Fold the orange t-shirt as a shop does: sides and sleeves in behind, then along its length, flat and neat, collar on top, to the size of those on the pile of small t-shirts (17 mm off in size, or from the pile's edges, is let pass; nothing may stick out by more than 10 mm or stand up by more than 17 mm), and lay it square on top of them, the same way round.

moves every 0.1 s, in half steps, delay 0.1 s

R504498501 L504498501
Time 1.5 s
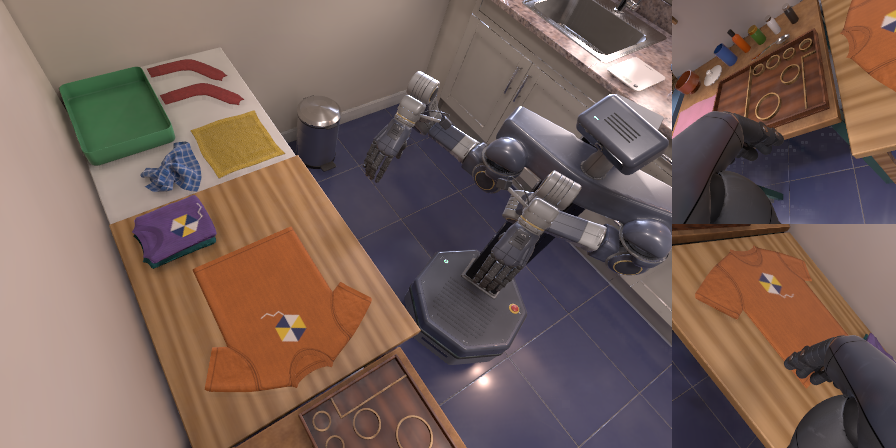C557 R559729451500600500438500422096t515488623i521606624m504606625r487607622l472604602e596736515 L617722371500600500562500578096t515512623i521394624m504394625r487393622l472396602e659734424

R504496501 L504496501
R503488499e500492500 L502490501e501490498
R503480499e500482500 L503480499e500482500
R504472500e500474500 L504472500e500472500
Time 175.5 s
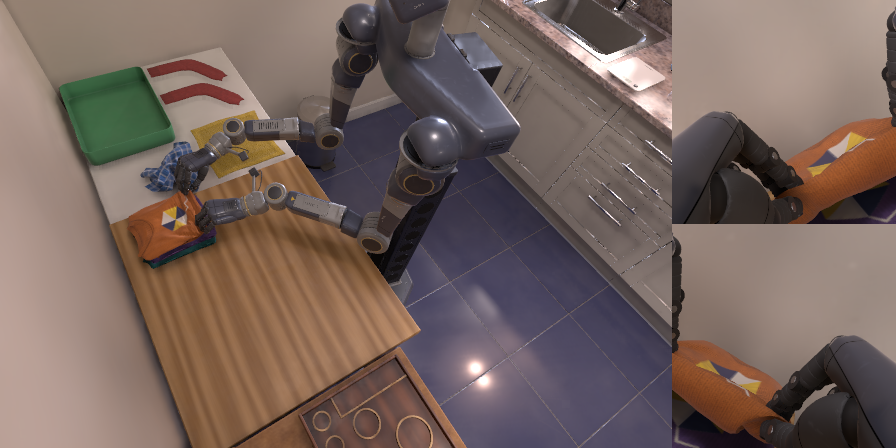C557 R410767446465577446440438450002t519535625i522552626m509552627r488547621l473549609e517746499 L427767419436577491571563533001t514464625i522448626m505447627r487452622l472451609e552746404

R509512504 L511512504499500502500
R509512505499500502500 L509512504
R509512505 L509512505
R509512504 L509512505
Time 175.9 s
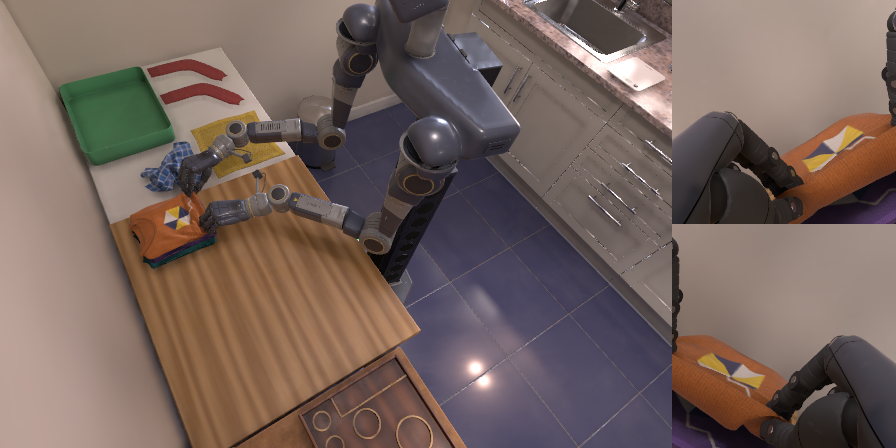C557 R411770448464576445440436451002t519535625i522552626m509552627r488547621l473549609e520746500 L429770420435576491570563533001t514464625i522448626m505447627r487452622l472451609e554746404

R509510504 L509510504499500502500
R509508504499500502500 L509508504
R507506503 L507506503
hold
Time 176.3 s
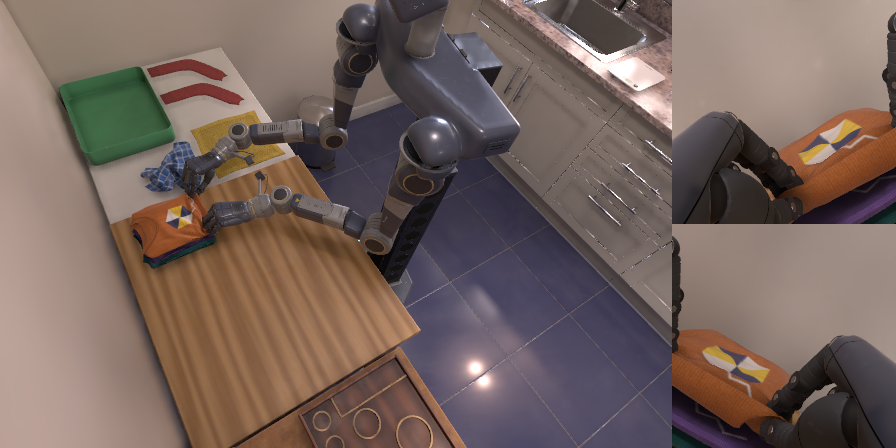C557 R413773448463575445441436452002t519535625i522552626m509552627r488547621l473549609e521746500 L430773421435575490569564533001t514464625i522448626m505447627r487452622l472451609e554746404

hold
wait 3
R500498500
hold
hold
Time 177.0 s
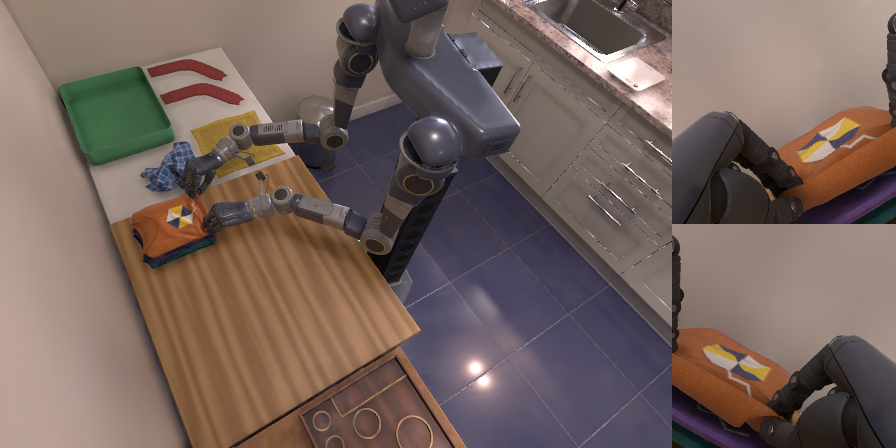C557 R413773448463575445441436452002t519535625i522552626m509552627r488547621l473549609e521746500 L430773421435575490569564533001t514464625i522448626m505447627r487452622l472451609e554746404

hold
R504500501 L504500500
R506500500 L506502500
R506500500 L506502500
R506500500 L506500500
R508500501 L509500499
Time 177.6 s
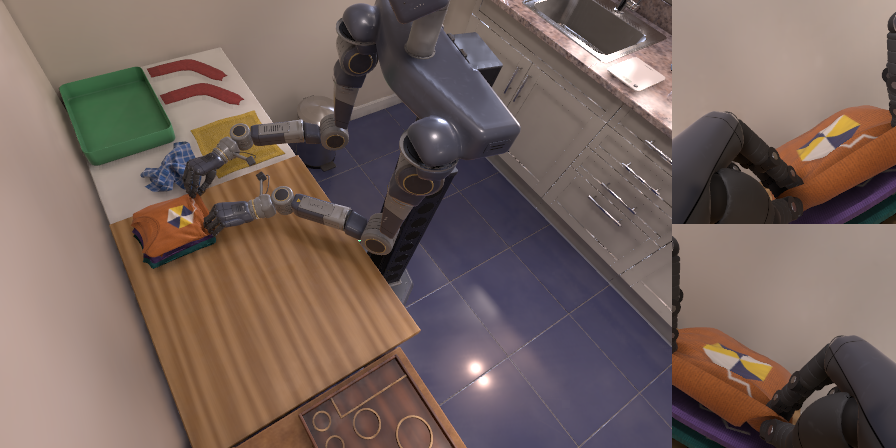C557 R414773448463575445441436452002t519535625i522552626m509552627r488547621l473549609e522746500 L431774421435575490569564533001t514464625i522448626m505447627r487452622l472451609e555746403

R508500501 L509500499
R506500500 L506500500
R504500500 L506502500
hold
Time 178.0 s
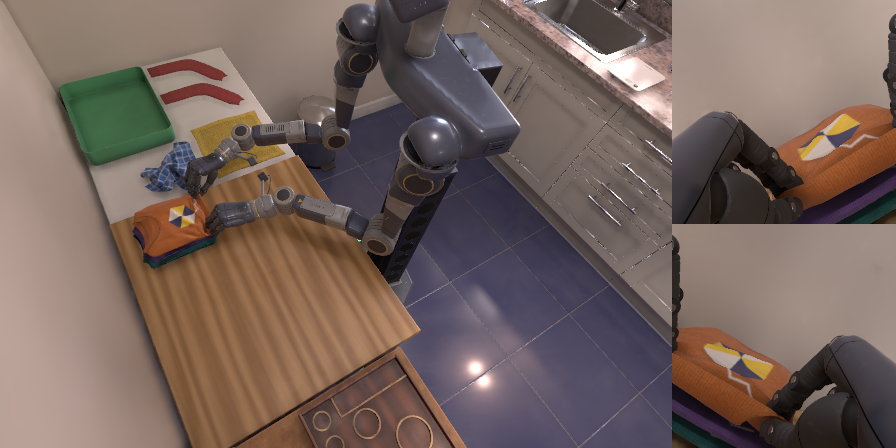C557 R415773449463575445441436452002t519535625i522552626m509552627r488547621l473549609e523747500 L432774421435575490569564533001t514464625i522448626m505447627r487452622l472451609e556746403

hold
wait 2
Rt500530487i498481492m496489494r500502501l499502500 Lt505470486i497519491m500511494r500499500l500498501
Rt498514494i499496498m496500497r499511501l498509501 Lt503487494i498504497m499499497r499490501l498492501
Rt497495499i501514501m496515498r499524502l498519501 Lt501506499i499488500m499486500r499480500l499482501
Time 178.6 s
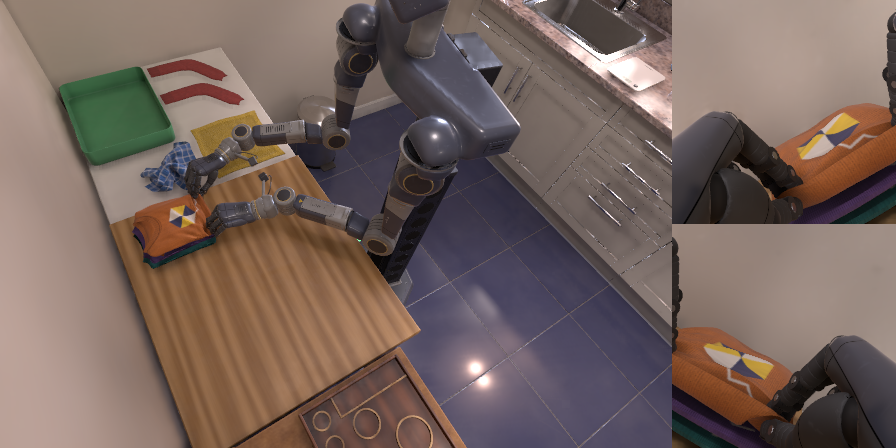C557 R415774448463575445441436452002t517535625i520552626m505552627r488550622l472551609e523747500 L432774421435575490569564533002t514463624i521447626m505446627r487449622l472448610e556746403

Rt498487500i501518500m499516499r500522500l500521500 Lt501514500i500483500m499484499r500480500l500480500
Rt498484501i500519499m499514499l501514499 Lt501518501i500483500m499484499r501485499l501486499
Rt499489501i500514499m500510500l501507499 Lt500512501i500488499m500491499l501493499
Rt500496500i500504499m500505500l501504500 Lt500504500i500496499m500497499l501496499
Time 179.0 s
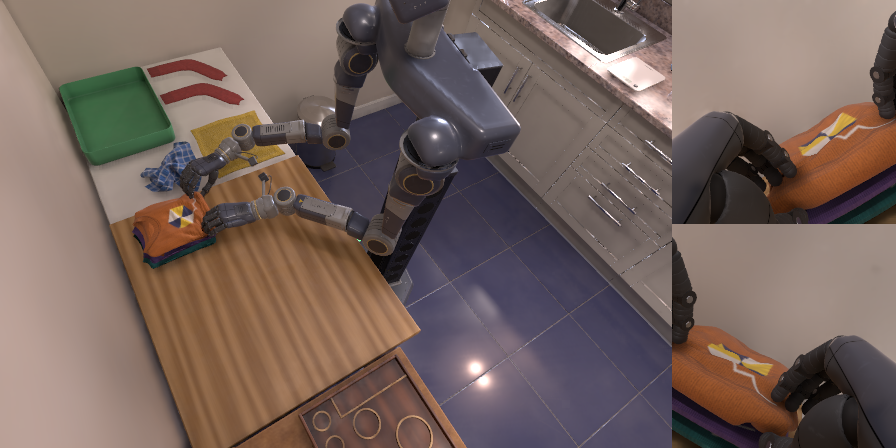C557 R415774449463575445441436452034t515522625i521572626m504569625r487571622l472571609e523747500 L432774421435575490570564533035t515478624i521429626m504428625r487429622l472429609e556747403

Ll501497500
Rt500501500 Lt500499500i500501500m500501500
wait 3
L502496501
hold
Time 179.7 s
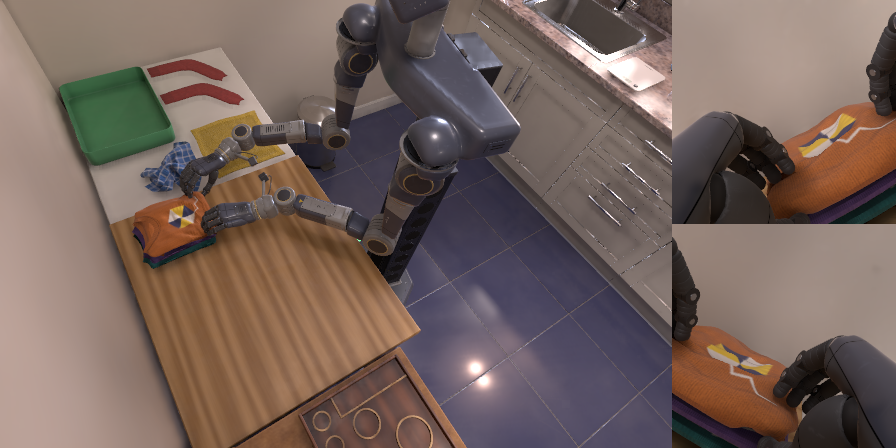C557 R415774449463575445441436452035t515522625i521572625m504571626r487572622l472574610e523747500 L432774421435575490570564533034t515478624i521429625m504429625r488428622l472426609e556746403

R503496499
hold
hold
L503498499
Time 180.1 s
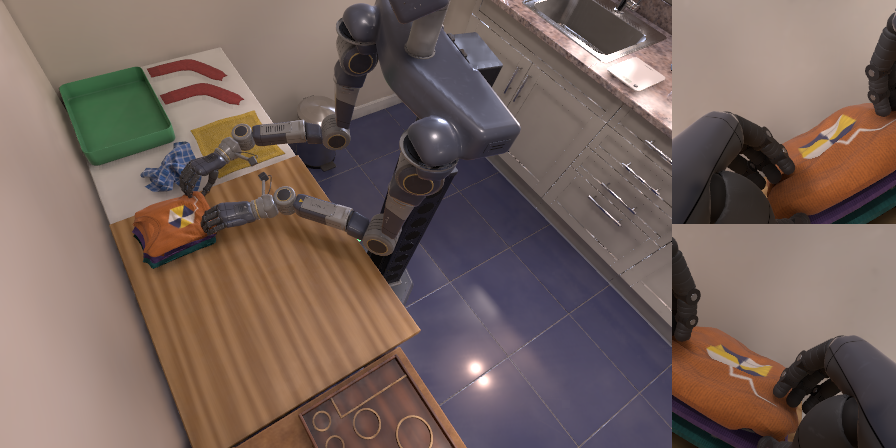C557 R415773448463575445441436452035t515522625i521572625m504571626r487572622l472574610e523747500 L432774421435575490569564533034t515478624i521429625m504429625r488428622l472426609e556746403

hold
R502498501
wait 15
R511494504 L509494504
R519490512501498498500 L518490509
R522488515503498497500 L523486513501500498500
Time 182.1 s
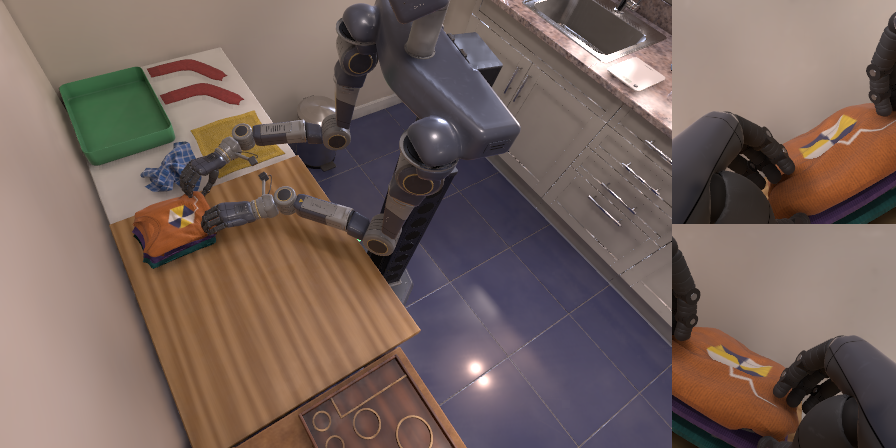C557 R416773449464575445441436451035t515522625i521572625m504571626r487572622l472574610e525747500 L433773422435575491570564533034t515478624i521429625m504429625r488428622l472426609e558747403

R520484514503500497500 L524484511502500494500
R517480513504498495500 L521482508503502493500
R513478511507496494500 L518478504503502493500
R507472509510496491500 L513472501504502489500
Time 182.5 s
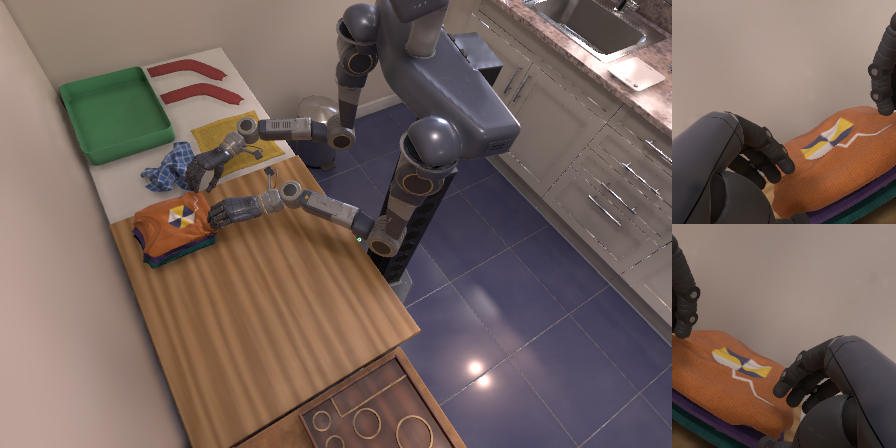C557 R420770452466577447439439449035t515522625i521572625m504572626r487572622l472574610e527747501 L438770424438578492572561533034t515478624i521429625m504429625r488428622l472426609e560747402

R503466508511496487500 L510466497506504483500
R499460508516496485500 L507460492508504479500
R497456507520496482500 L508456490507504475500
R495454509522496483500 L508454490508504473500
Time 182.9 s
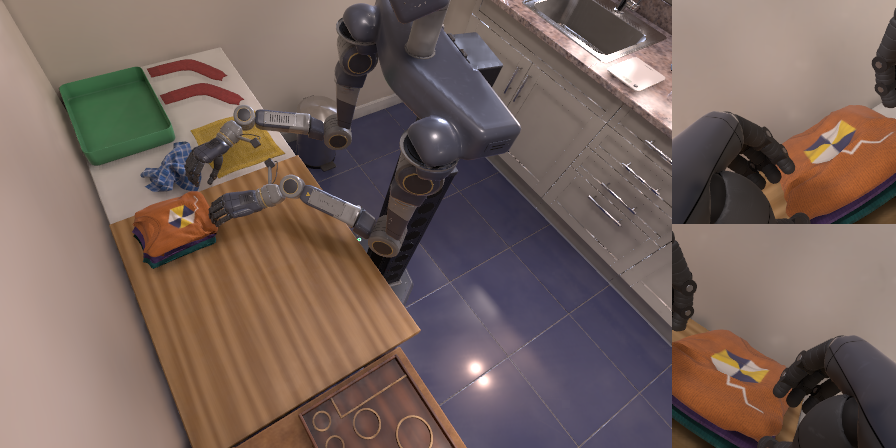C557 R421763454475585453436450442035t515522625i521572625m504571626r487572622l472574610e523747500 L440763424447585497579550534034t515478624i521429625m504429625r488428622l472426609e560747402

R495456509522494483500 L505456491508506473500
R493458506519496484500 L504460489505506476500
R490460503518496487500 L501462487504504478500
R487462499517496489500 L497464486504504478500
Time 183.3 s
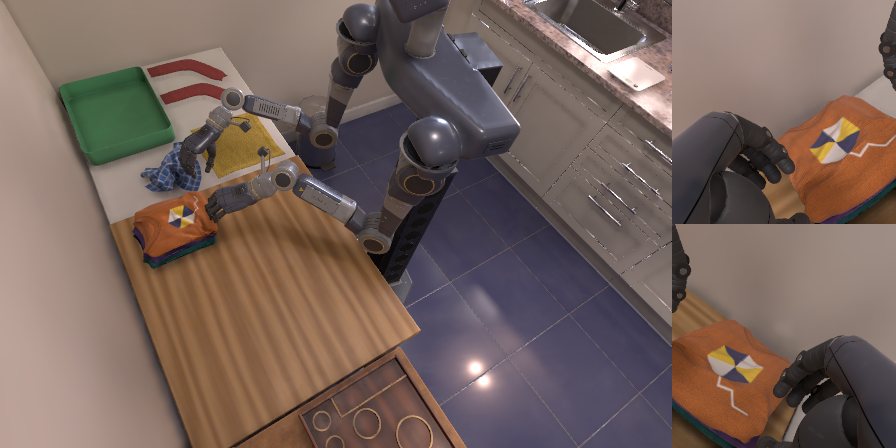C557 R419753457490594468432470433035t515522625i521572625m504571626r487572622l472574610e508744499 L442753421467594504590530532034t515478624i521429625m504429625r488428622l472426609e549745405

R482464497517496489500 L494464483503504480500
R481466495515496489500 L490468481503504482500
R481470495514496490500 L488470481502504484500
R479472492514496492500 L488472481503502486500
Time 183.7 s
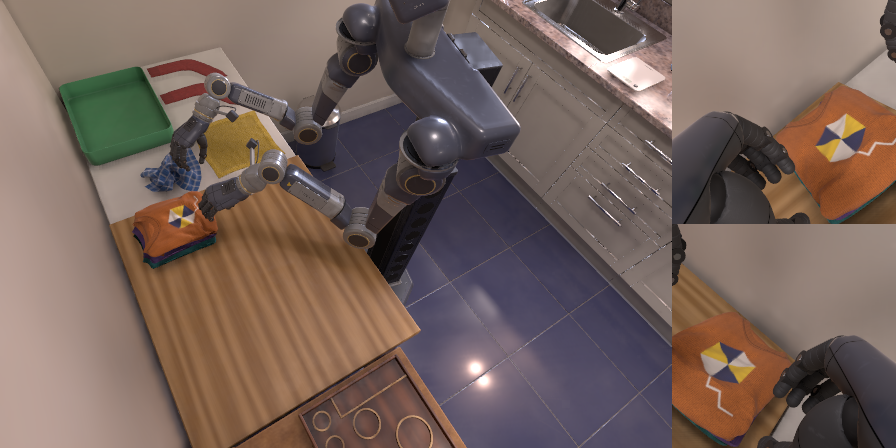C557 R416746457498598479432483429035t515522625i521572625m504572626r487572622l472574610e498739498 L440747418480598507594517530034t515478624i521429625m504429625r488428622l472426609e540743406

R479474492511498493500 L488476481503502486500
R483478494510498495500 L489480483501502487500
R487482495508498495500 L490482486499502491500
R493490497 L495488490500500496500
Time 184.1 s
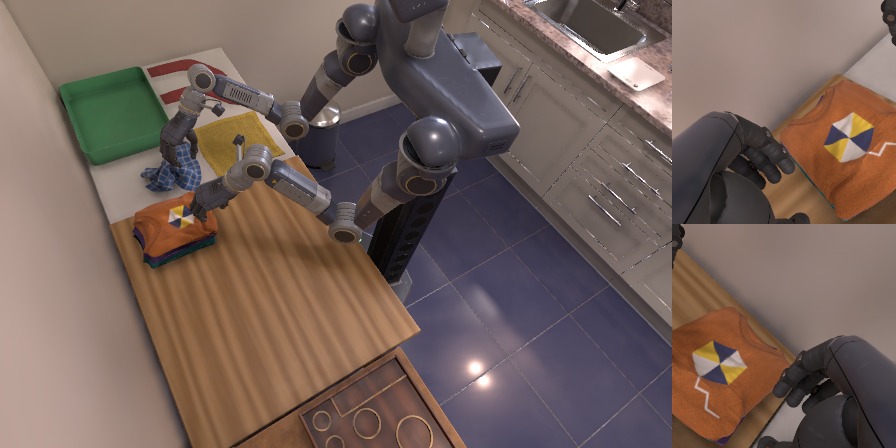C557 R410741456505599489433495426035t515522625i521572625m504572626r487572622l472574610e486732496 L437741414492599509596505528034t515478624i521429625m504429625r488428622l472426609e528738406

L501496496501500498500
hold
hold
R498502493500500500500t500496500i500503500m500504500r500504500l500504500 L496502500502498501500t500504500i500496500m500495500r500496500l500495500
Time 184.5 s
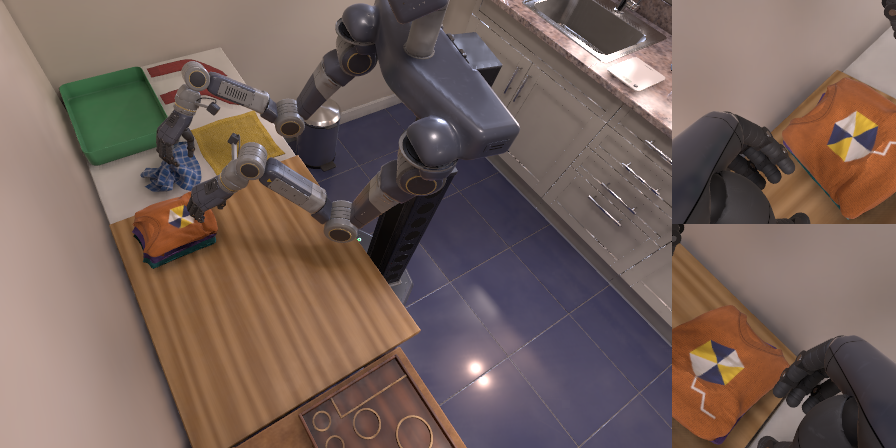C557 R410740456506599490433496426035t515522625i521572625m504572626r487572622l472574610e485732496 L437740413494599509596503528034t515478624i521429625m504429625r488428622l472426609e527737406

R496506488499502497500t500488500i500512500m500512500r500511500l500512500 L487506499504498501500t500513500i500487500m500487500r500488500l500487500
R495508485498502495500t500480500i500520500m500520500r500520500l500519498 L483508500506498502500t500521500i500479500m500480500r500479500l500483499
R494508483498502495500t500476500i500525500m500520501r500519500l500522495 L483510500506496500500t500526500i500475500m500477500r500481500l500481496
R494508481498504495500t500477499i500523499m500523500r500521500l500516494 L483510500506496500500t501520500i500480500m500477500r500480500l500484494
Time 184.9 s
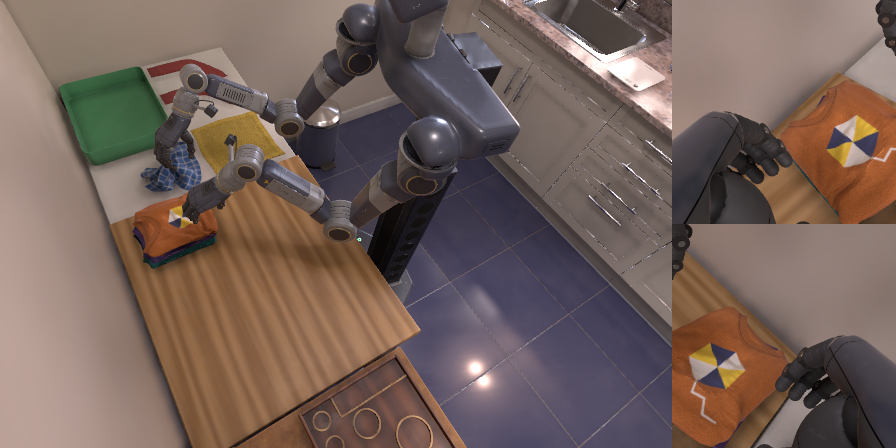C557 R409741454508599489433497426055t515512625i521582626m504582626r487582622l472586610e484731495 L434742414493599511596503529057t515489625i521417626m504417625r488417622l472414610e526737406

R494510483495504496500t500483498i500515498m500517499r500514499l500509495 L483510500506498502500t500515498l500487494
R494512483495502496500r500510499l500507496 L483512500507498503500i500493498r500491500
R493514480496502494500t500497499r500506499 L481514499507496503500r500494499
R493514478496504494500m500501500 L479514499506496502500
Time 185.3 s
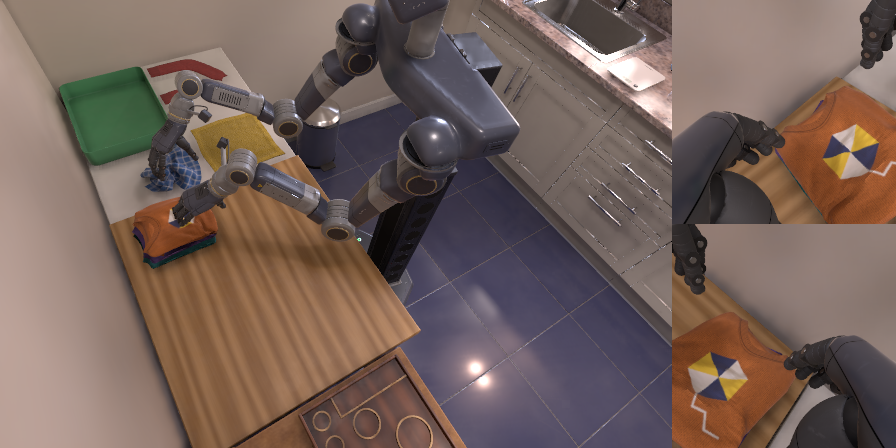C557 R406744449512598486431498428096t515488623i521606624m504606625r487604622l473600604e483729493 L429745414492598517595502532096t515511623i521396624m504394626r487396622l472396603e525736406

R493516478496504494500 L479516499506498502500i500499500
R493516480497504497500 L481516499508496501500r500499500
R493516480497504497500 L481518499508496501500
R494518481496502494500 L481518499506498502500
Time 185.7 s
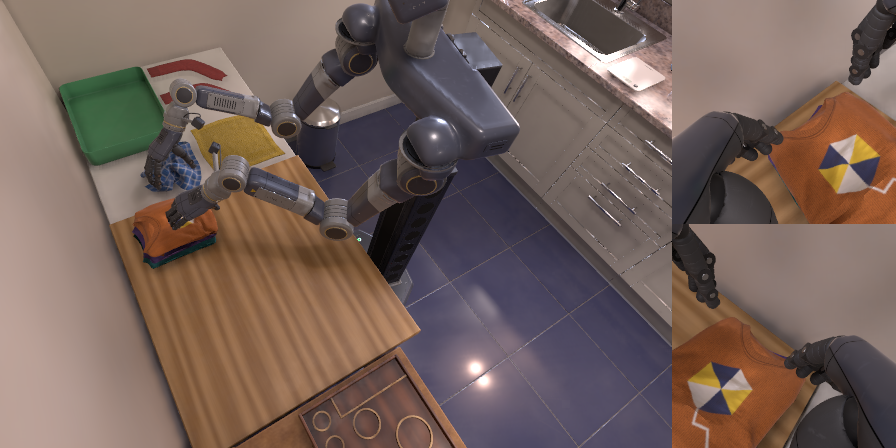C557 R404748444516597482429499430096t515488623i521606624m504607625r487607621l473602603e482728492 L424749414491597522594501535096t515512623i521393624m504394625r487393621l472396602e523735406

R494518483495502496500 L481518499506498502500
R493520485497504497500 L483520500506496502500
R493520485497504497500 L485520501506496502500
R496520483497502497500 L485520499506498502500
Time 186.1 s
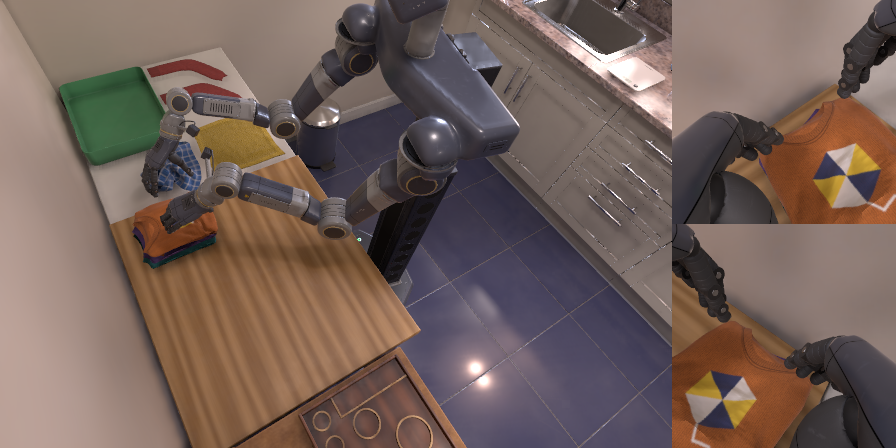C557 R402753440519596479427500432096t515488623i521606624m504607625r487607621l473602603e481727490 L419753414490596526593500537096t515512623i521394624m504394625r487393622l472396602e522734406

R497520486497502497500 L486522497
R496520488 L488522498503498503500
R496522488498500499500 L489520500
R498522489496500499500 L492522499502500501500
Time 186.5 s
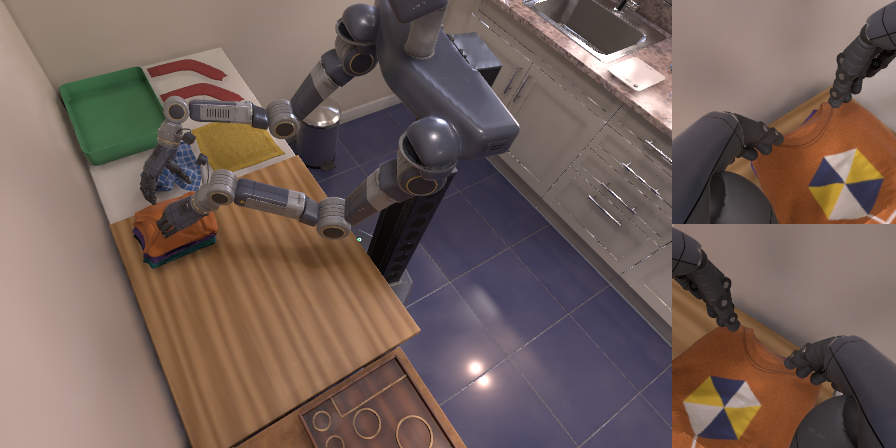C557 R401758437521595477426500432096t515488623i521606624m504607625r487607621l473602603e480726489 L415758414488595529592500538096t515512623i521394624m504394625r487393622l472396602e521734406

R499520491 L492520499502500501500
R498518493 L494520500
R498520493498500499500 L496520499502500501500
R498520493 L496520499
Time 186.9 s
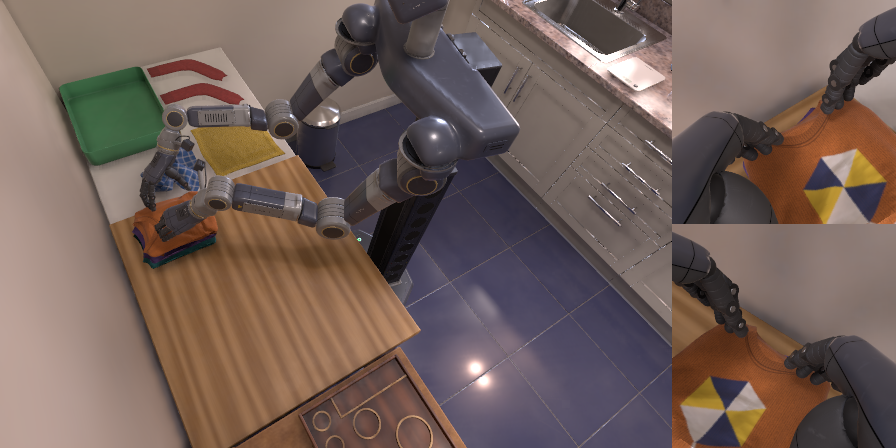C557 R400763435522594476426500432096t515488623i521606624m504607625r487607621l473602603e480726488 L413763414488595530593500538096t515512623i521394624m504394625r487393622l472396602e521733406

R498518493 L496520499502500501500
R500518496500502500500 L496518499
R501518496 L498518499
R501518496500500500500 L498516499501500503500
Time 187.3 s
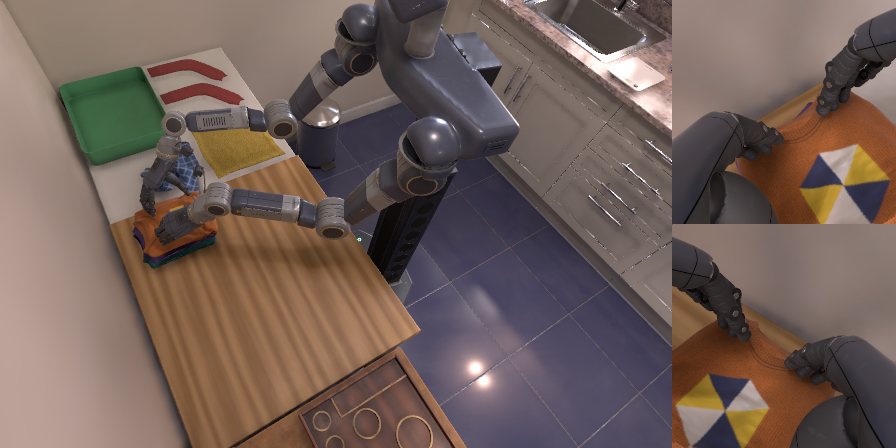C557 R399767434523594475426500433096t515488623i521606624m504607625r487607621l473602603e479725488 L412768414488594531593500538096t515512623i521394624m504394625r487393622l472396602e521733406

R501514498 L500514500
R501512498 L500514500
R503512499 L500512500
hold
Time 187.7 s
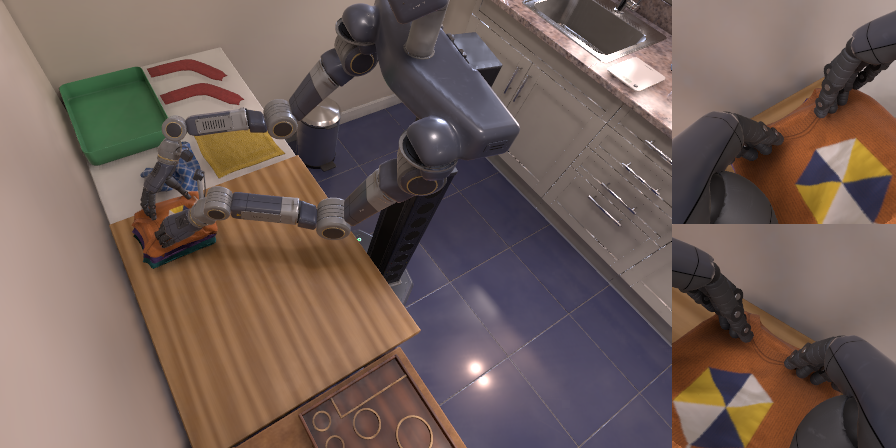C557 R399771433523594475426500433096t515488623i521606624m504606625r487607621l473602603e479725487 L411772414487594532593500538096t515512623i521394624m504394625r487393622l472396602e521733405

L503500499
R502498501500500500500
hold
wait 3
L502498501
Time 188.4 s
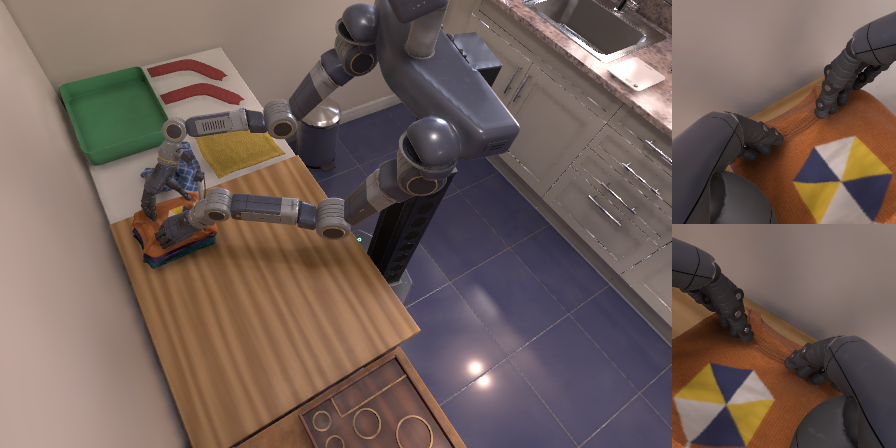C557 R399772434523594475426500433096t515488623i521606624m504606625r487607621l473602603e479725487 L411772414487594531593500538096t515512623i521394624m504394625r487393622l472396602e521734405

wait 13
R501498498
L500498500
R499498497 L499500497
R499500497 L497500497
R500498496 L497498497
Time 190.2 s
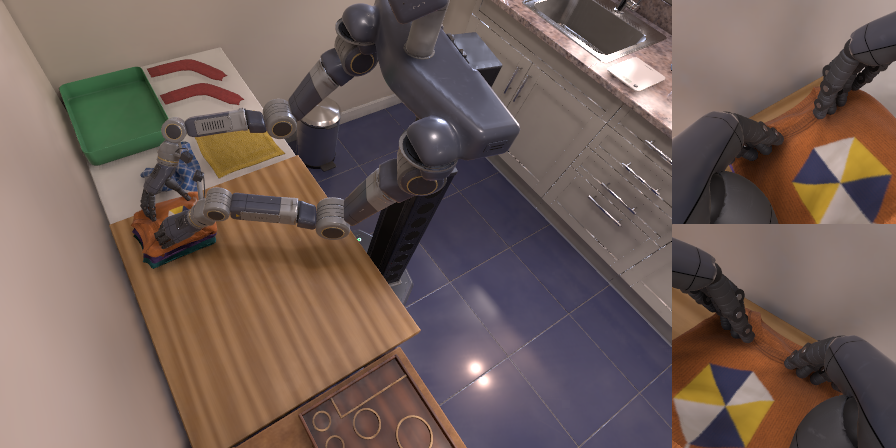C557 R398772433523594475426500433096t515488623i521606624m504606625r487607621l473602603e478724487 L411772414487594531593500538096t515512623i521394624m504394625r487393622l472396602e521733405

R498498495 L497498497
R497498497 L498498495
R499498497 L498498495
R499498497 L499500497
